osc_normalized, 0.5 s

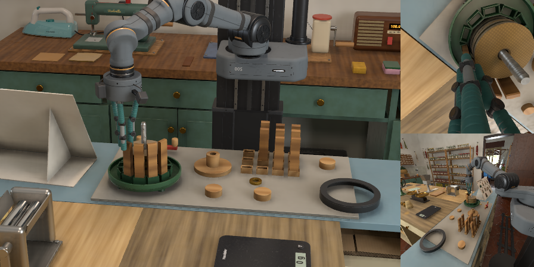R 607 -303 144, 0 0 -100, -100 1 0, 15. Camera 2239 97 894, -91 -11 -40, -12 99 1

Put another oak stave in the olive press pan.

[0.000, 0.007, 0.088, -0.008, 0.003, 0.000, 0.58]
